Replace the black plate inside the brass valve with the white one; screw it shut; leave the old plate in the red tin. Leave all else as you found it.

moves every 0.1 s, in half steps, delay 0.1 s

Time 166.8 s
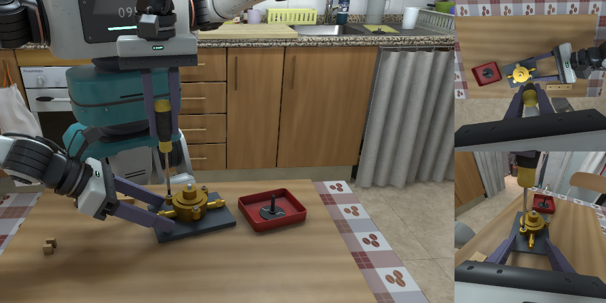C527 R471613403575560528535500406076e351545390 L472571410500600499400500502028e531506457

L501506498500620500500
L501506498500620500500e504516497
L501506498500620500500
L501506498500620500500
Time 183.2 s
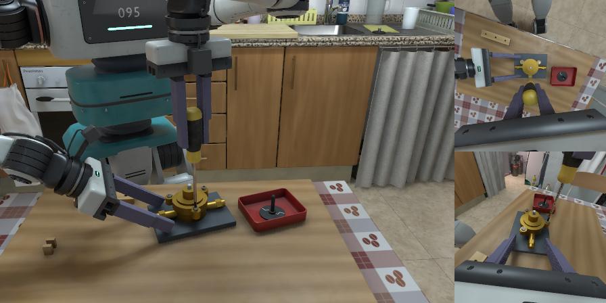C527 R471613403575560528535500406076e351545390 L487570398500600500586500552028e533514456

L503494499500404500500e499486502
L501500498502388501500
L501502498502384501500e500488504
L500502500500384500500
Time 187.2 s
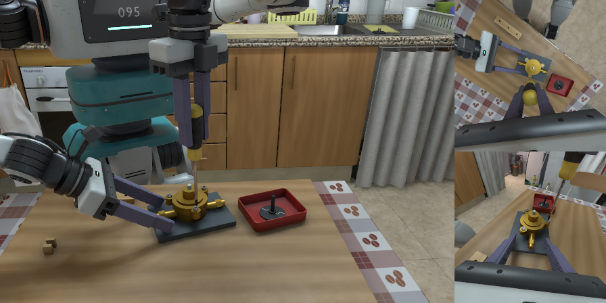C527 R471613403575560528535500406076e351544390 L487569398500600500550500587028e533512456

L502502501500384500500
L500502500500382500500e500488504
L501502498502384501500
L501500498502384501500e500488504
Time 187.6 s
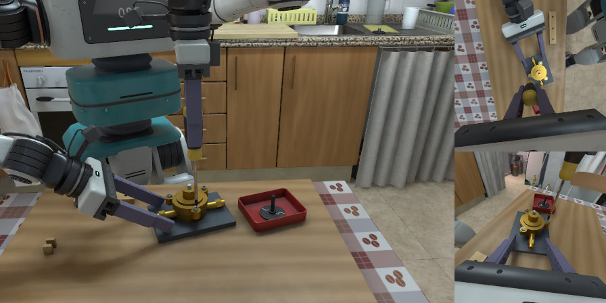C527 R471613403575560528535500406076e351545390 L487570398500600500464500593028e533509457

L500500500500382500500
L500500500500384500500e498484504
L498502499499384502500
L501502498500382500500
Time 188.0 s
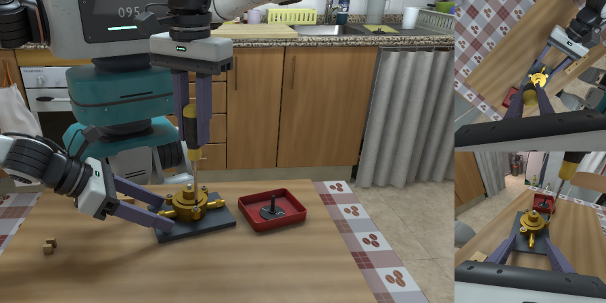C527 R471613403575560528535500406076e351544390 L487570398500600499405500530028e533506458

L501502498502382501500e495484502
L498502499501384503500
L499500497500384500500e496480504
L499500497500384500500
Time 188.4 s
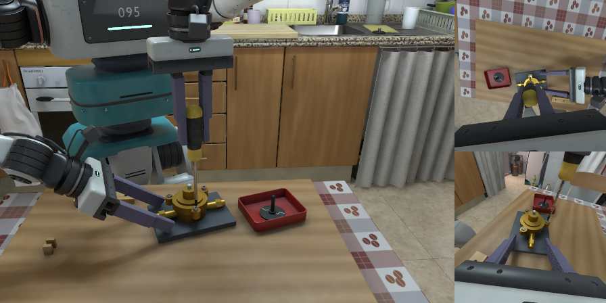C527 R471613403575560528535500406076e351544390 L487570398500600500411500454028e532504458

L499500497500382500500
L499502497500382500500e493480505
L501502498500384500500
L501500498499386502500
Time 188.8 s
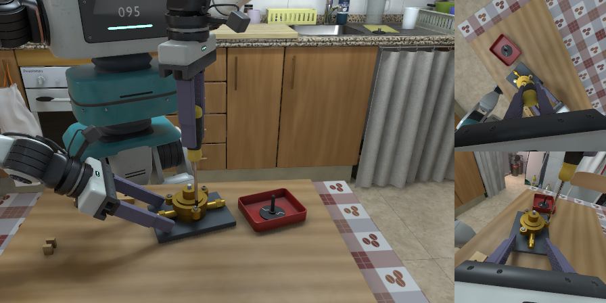C527 R471613403575560528535500406076e351544390 L487570398500600500492500400028e530499459

L501500498499396502500e493480505
L502502496500414500500
L501508498500450500500
L501514498500482500500
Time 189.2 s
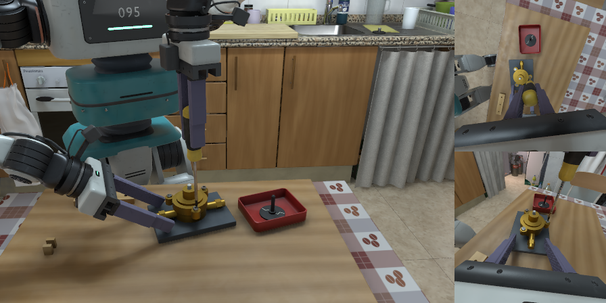C527 R471613403575560528535500406076e351544390 L487570398500600499552499414028e529496460

L501512498
hold
hold
L503506499500542500500
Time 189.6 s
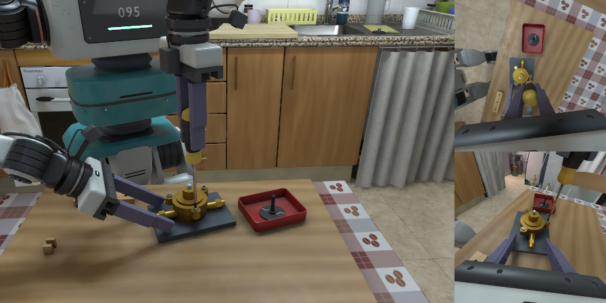C527 R471613403575560528535500406076e351544390 L486571398500600499553500415028e529496460

L503506499500584500500e508514497
L503506499500606500500
L503506499501614498500
L503508499501618498500e506520496
